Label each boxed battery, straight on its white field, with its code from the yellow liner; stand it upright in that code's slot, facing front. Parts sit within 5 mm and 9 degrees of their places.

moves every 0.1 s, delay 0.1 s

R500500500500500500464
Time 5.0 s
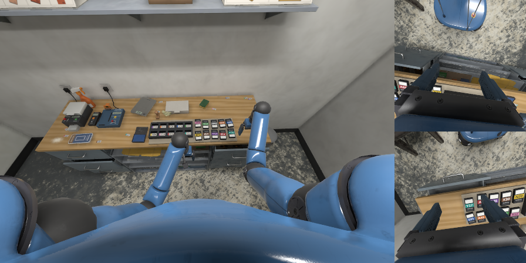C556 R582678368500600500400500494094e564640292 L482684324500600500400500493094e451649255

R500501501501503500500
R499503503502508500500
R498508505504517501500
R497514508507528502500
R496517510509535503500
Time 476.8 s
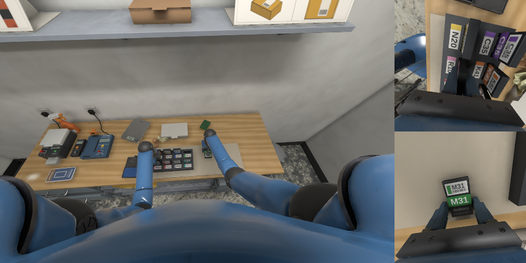C556 R521728359500600500400500492058e544641288 L432716330500600500492500600018e446649252

L500502500
hold
hold
R500500500500500500496
R500500500500500500496
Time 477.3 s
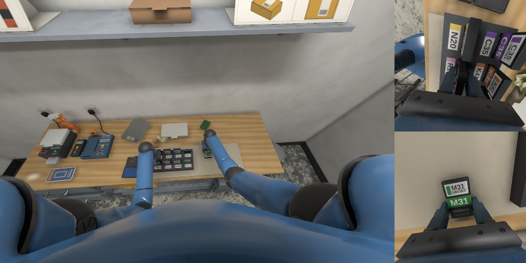C556 R521729359500600500400500492054e544641288 L432718330500600500492500600028e446649252

R500500500500500500496
hold
R500499500 L500499500
R500495500 L500493500
R500489499 L500485500
R500480499500501501500 L500473499
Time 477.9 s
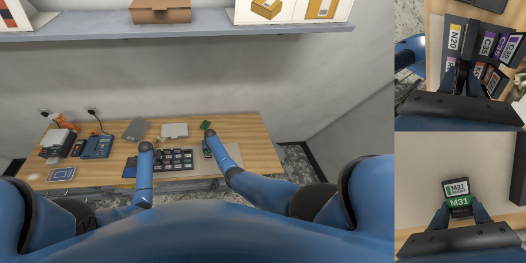C556 R521728359500600500400500493051e544641288 L432715330500600500492500600029e446649252

R499472497500503502500 L501462499500499500500
R495468493499511505500 L508457499500494497500
R492470487498519509500 L516460499500488494500
R490476484497525512500 L527471499499480490500
R489481482495528514500 L537482499497473486500
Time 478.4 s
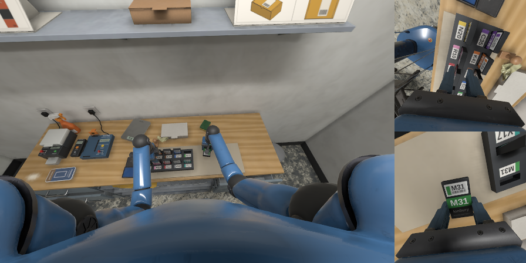C556 R519714356492600500401492509051e547644280 L435697330504600501482500598029e447649251

R488483481493528514500 L541487499495470484500
R488484481492528514500 L541487499494470484500
R489484481490527514500 L541487499492471484500
R489484480488527514500 L540486498491472483500
R488484481487526514500 L540486498489472483500
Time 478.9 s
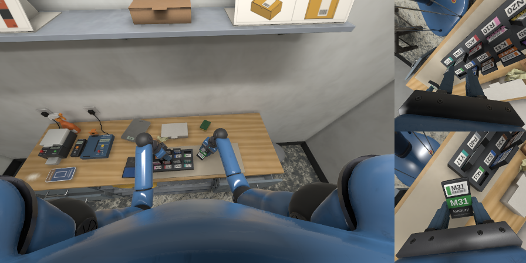C556 R512703344463593497428473564051e551648269 L459688330534594502433523571029e447649251

R488484482486525514500 L541486499488472484500
R489483482484525514500 L541486499486473484500
R489483481483524513500 L540486499485475483500
R489484482483522512500 L538486499484476483500
R490485484484519512500 L535487499484479485500
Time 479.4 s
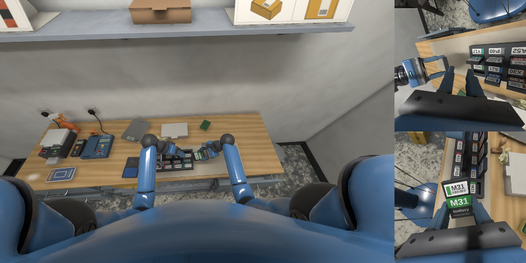C556 R506695335441581496469482593051e554649259 L479681329557582504421554527029e447649249

R493489488487514509500 L526490499487485489500
R496493492491509505500 L516494500492490492500
R498497497496504503500 L508497500496495496500
hold
R500500500
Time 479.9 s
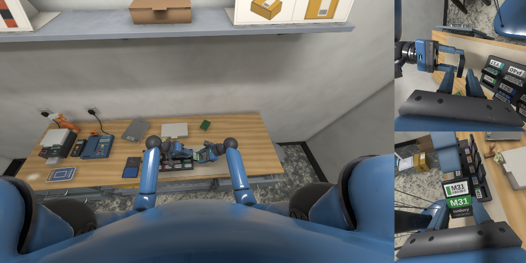C556 R503690329429570495493500600051e555649253 L491676329570571505429570495029e447649248

hold
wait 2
L503503500
L507507500
L512512500
L516516501
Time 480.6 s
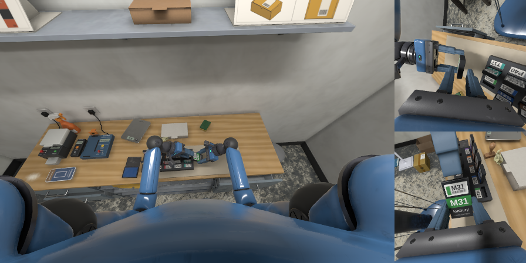C556 R503690329429570495493500600051e555649253 L492677329570571505429571495029e448649247

L518518501
L517517501
L513512500
L508507500
L503504500
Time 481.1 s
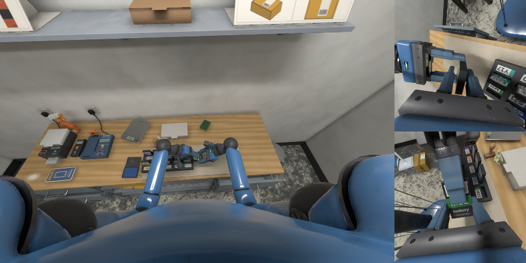C556 R503690329429571495493500600051e555649253 L501687329570571504429570495029e448649248

hold
hold
L500499500501500500496
hold
hold
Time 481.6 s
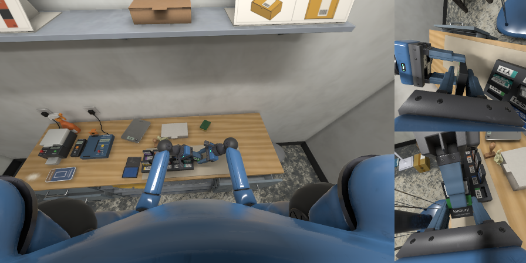C556 R503690329429571495493500600051e555649253 L502688329570571505429571496029e448649248

hold
L500500500500500500496
hold
L500500500500500500496
hold
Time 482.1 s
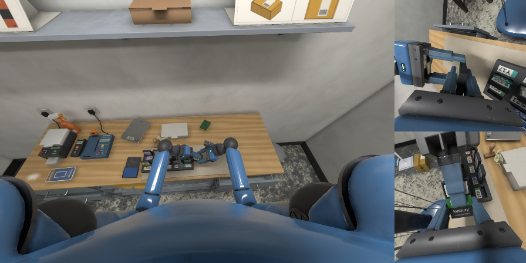C556 R503690329429570495493500600051e555649253 L502688329570571505429570496018e448649248

L500499499500500500496
hold
hold
hold
R500500500500500500510
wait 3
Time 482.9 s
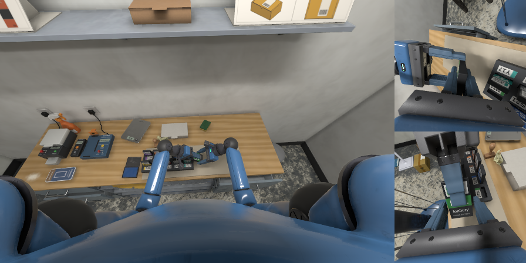C556 R503690329429570495493500600061e555649253 L502688329570571505429570496018e448649247

R502497500
R507492500
R516487501502498498500 L498497501
R526482501506495496500 L493493501501501501500
R529485501512490493500 L490493504505506505500
